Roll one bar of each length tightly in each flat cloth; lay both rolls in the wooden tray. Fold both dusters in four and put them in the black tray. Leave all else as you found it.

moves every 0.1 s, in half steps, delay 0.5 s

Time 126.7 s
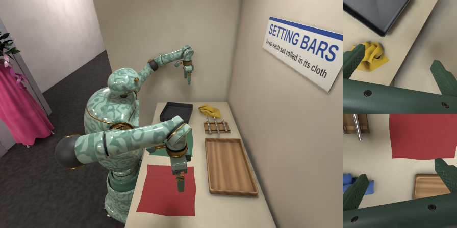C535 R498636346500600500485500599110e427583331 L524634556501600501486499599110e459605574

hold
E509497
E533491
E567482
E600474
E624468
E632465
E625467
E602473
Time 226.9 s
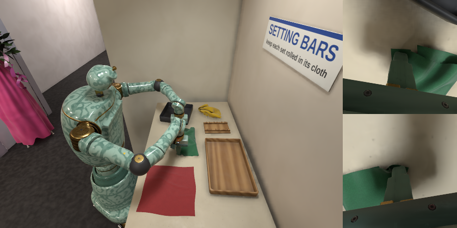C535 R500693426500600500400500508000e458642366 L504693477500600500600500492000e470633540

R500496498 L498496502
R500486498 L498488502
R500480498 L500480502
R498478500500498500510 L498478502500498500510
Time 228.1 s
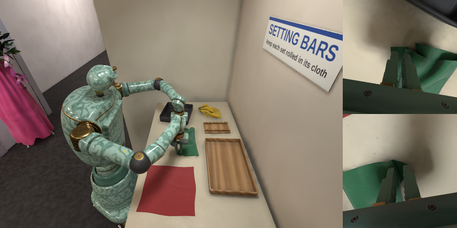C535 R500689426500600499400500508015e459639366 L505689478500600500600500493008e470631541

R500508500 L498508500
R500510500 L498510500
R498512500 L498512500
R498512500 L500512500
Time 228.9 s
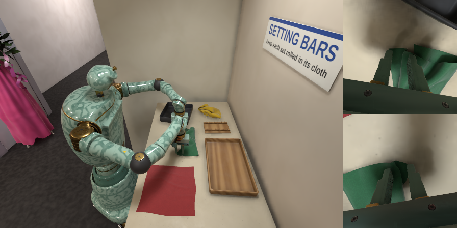C535 R501691426500600499400500508025e459640367 L505691478500600500600500493025e470631541

hold
R498502500 L498500500
R498504500 L498502500
R498504500 L498504500
R500504500 L500506500
R498506500 L500506500
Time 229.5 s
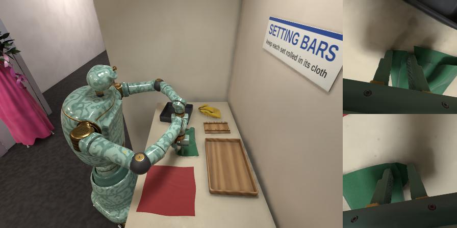C535 R501692426500600499400500508025e459641367 L505692478500600500600500493025e470633540

R498506500500500500495 L498506500500500500495
R500506500
L500504500
hold
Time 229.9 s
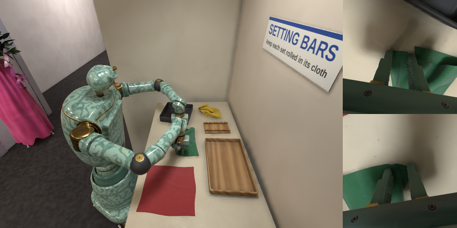C535 R501693426500600499400500508025e459641367 L505693478500600500600500493025e470633540

R500506498500500502497 L500506500500500502497
hold
R500504500500500500496 L500504502500500500496
hold
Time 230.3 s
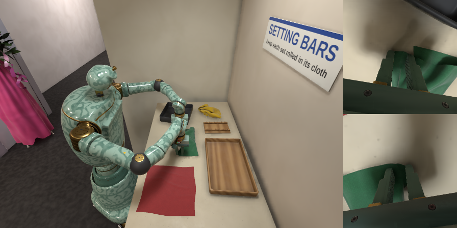C535 R502693426500600499400500508020e459642367 L505693478501600500600499493020e470633540

R500504500500500500497 L500504500500500502497
hold
R500504498500500502497 L500506500500500500497
hold
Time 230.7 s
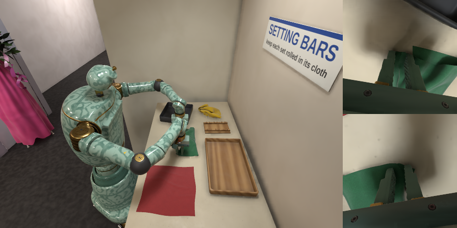C535 R502693426500600499400500508017e459642367 L505693478500600500600500493017e470633540

R500506498500500500497 L500504500500500502497
R502506498
hold
hold
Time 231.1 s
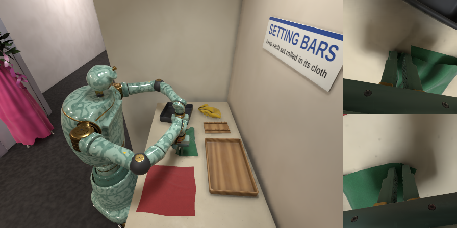C535 R502693426500600500400500508011e459642367 L506693478500600500600500493010e470633540

R500504500500500500497
R500504500500500500504 L502506500500500500504
R500504498498500500490
L500504500
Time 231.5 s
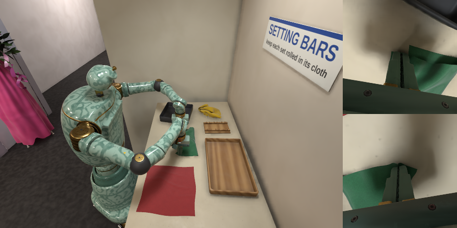C535 R502693426500600500400500508001e459642367 L506693478500600500600500493002e470633540

hold
hold
hold
hold
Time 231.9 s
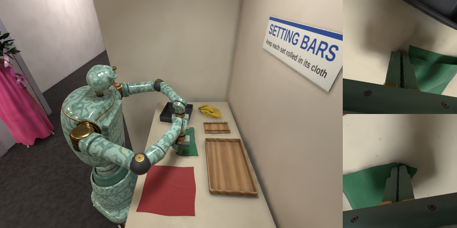C535 R502693426500600500400500508000e459642367 L506693478500600500600500493002e470633540

R502496498 L502496502
R504488498 L504488502
R504482498502500500500 L504480500
R502478498 L502476500
R502476498 L502476500
R502478498 L502480502
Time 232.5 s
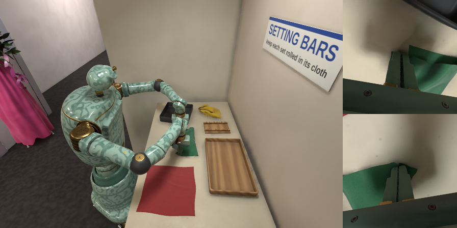C535 R502693426500600499400500508000e459642367 L506693478500600500600500493002e470633540

L502488502500502500500
hold
hold
hold
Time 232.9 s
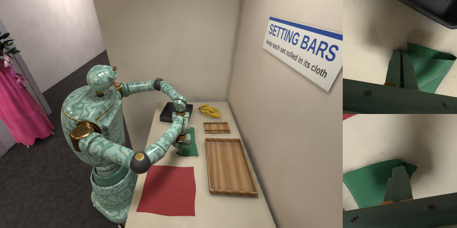C535 R503689425500600500400500508000e459640367 L507689478500600500600500493002e470631540

R496496500500500500510 L500488500
R494494501500500500508 L502478498
R494494501 L504474496
R496494502500500500504 L504474496
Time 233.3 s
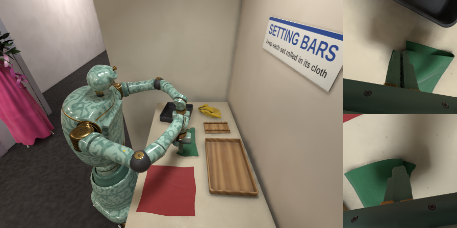C535 R503687425500600500400500508000e459638367 L507687478500600500600500492002e470630540

R496494500 L506474497
R494494499500500500503 L504474498
R492494501 L506474499
R494494501500500500504 L508476497
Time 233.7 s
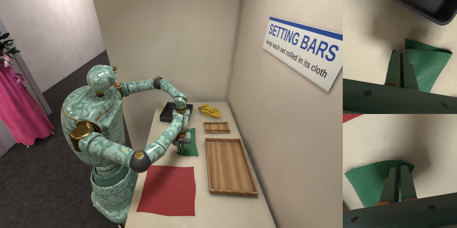C535 R503687425500600500400500508006e459637367 L508684478500600500600500492002e470628539

R494494501 L510478497
R494494501500500500503 L510478497
R494494501 L512476497
R496494500500500500503 L512478497
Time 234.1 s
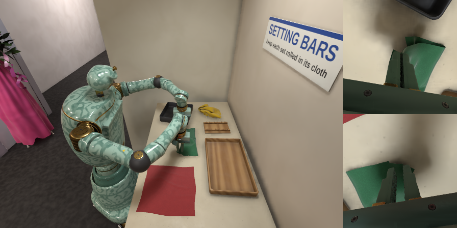C535 R502686425500600500400500508013e459637366 L509679477500600500600500492002e470625538

R496494500 L514480497
R494494501500500500504 L514480497
R494494501 L514480497
R494494499500500500503 L514480497
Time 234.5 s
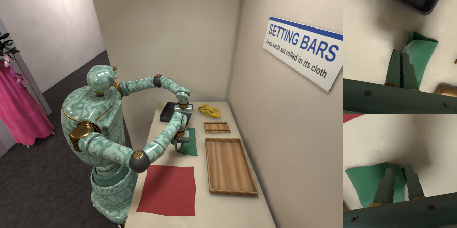C535 R501685425500600500400500508020e459636366 L512674477500600500600500492002e470622536

R494494499 L516480495
R494494499 L514480497
L508488499
hold
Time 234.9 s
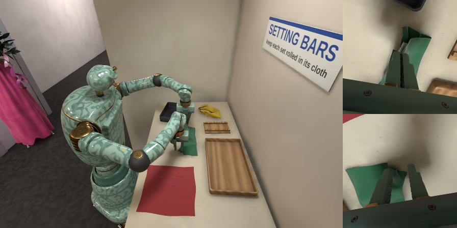C535 R500684425500600500400500508027e459635365 L515670476500600500600500492002e471619533

hold
hold
hold
L510494499500500496500
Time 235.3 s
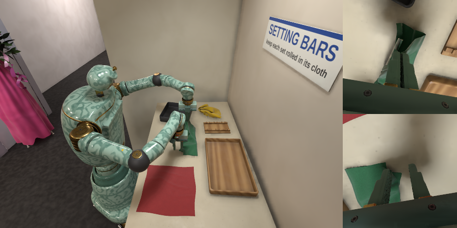C535 R499683425500600500400500508030e459634365 L518666475500600500600500492002e471617530

L520488498501500492500
L524486498499500490500
L524486498499500490500
R498498502 L526486498499500488500
L526488496499500488500
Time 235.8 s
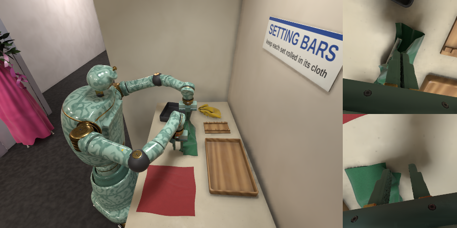C535 R499683425500600500400500508030e459634365 L518666475500600500600500492002e471617529

L524488496499500490500
L524488498499500490500
L526488498499500490500
L526490498499500488500
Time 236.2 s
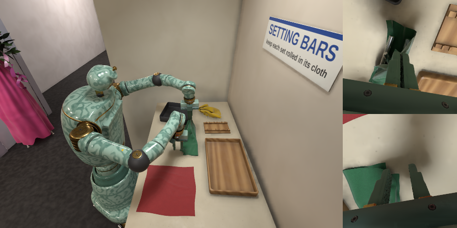C535 R499683425500600500400500508030e459634365 L523664475506600500600494492002e471616528

L526492498501500488500
L528494499499500488500
L528496499499500488500
L528498499499500488500
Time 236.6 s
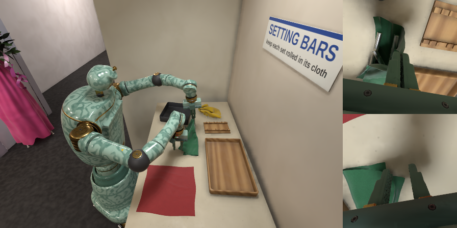C535 R499683425500600500400500508030e459634365 L529662474514599499599486492002e471615525

L528500499499500488500
L526504498499500486500
L526506498499500486500
L526506498499500488500
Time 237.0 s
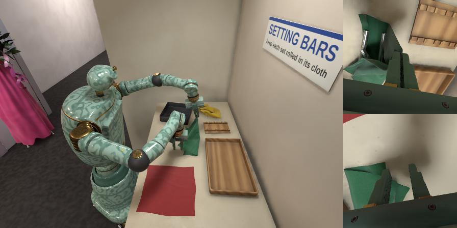C535 R499683425500600500400500508030e459634365 L536660474522598499597478492002e471615524

L526506498499500488500
L526508500499500488500
L526510502499500488500
L524512502499500488500
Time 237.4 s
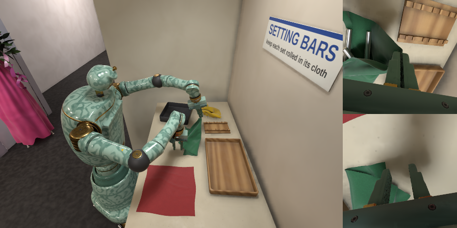C535 R499683425500600500400500508030e459634365 L541661474529596499595471492002e471617523

L522512502499500490500
L522514502499498490500
L520516502499500490500
L518516502499500492500
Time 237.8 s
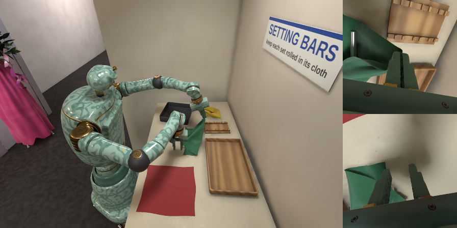C535 R499683425500600500400500508030e459634365 L547662474537593498592463492002e472619522

L520514502499500492500
L518514502501500492500
L510508501501500494500
L502502500
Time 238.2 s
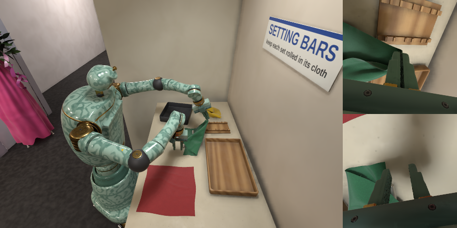C535 R499683425500600500400500508030e459634365 L552666474545589498589455493002e472623521

hold
hold
R503498508502514498503
R507496517504528498500
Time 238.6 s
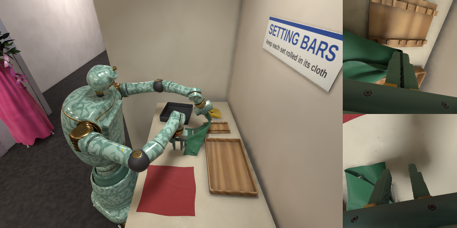C535 R499683425500600500400500508030e459634365 L556669474549587497587451493002e472625521

R506494521506534499500
R506494521506536499500
R506494521506536499500
R506494521506536499504
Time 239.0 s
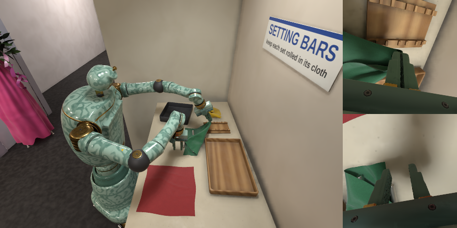C535 R499683425500600500400500509030e459634365 L556669474550587497586450493002e472626521

R506494521504534498500
R508494521504534498500
R508494521506536499500
R506496519506536499503
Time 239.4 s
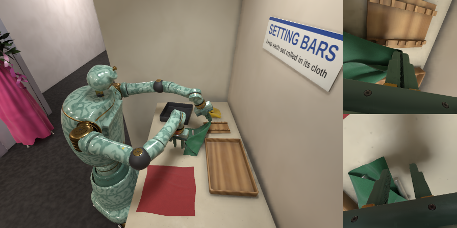C535 R501682430502600505407500537033e460632367 L556669474550587497586450493002e472625521

R506496519506534499500
R506494521506534499500
R508494521506534499500
R508494521506534499503
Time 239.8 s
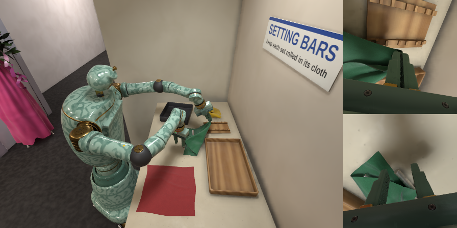C535 R503681434504600507418499557037e461631369 L556669474550587497586450493002e472625521

R506494519506534499500
R506494519506536499500
R506494519506536499500
R508494519504534498504
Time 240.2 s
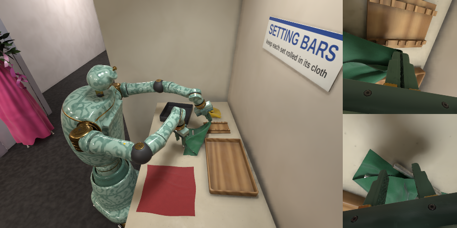C535 R504680438507599510435497576040e461630371 L556670474550587497586450493002e472625521

R508494519504534498500
R508494519506534499500
R506496521506534499500
R506494519506534499503
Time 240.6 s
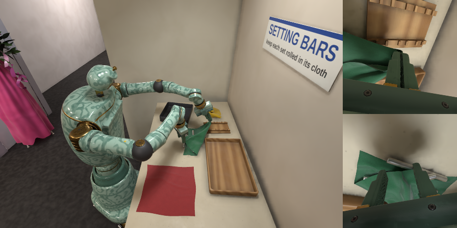C535 R506679443511599512460493591043e462627374 L556669474550587497586450493002e472625521

R508494519506536499500
R507494517504534498500
R503496510502520500500
R502498504502506500500
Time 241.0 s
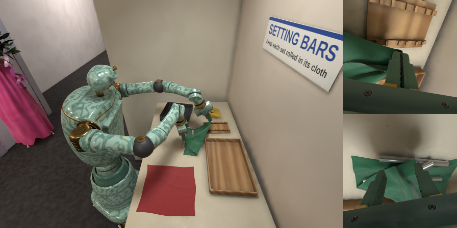C535 R508678446514598513480490598047e463626376 L556669474550587497586450493002e472625521

hold
R498498500
R498498500500500500494
R500502498
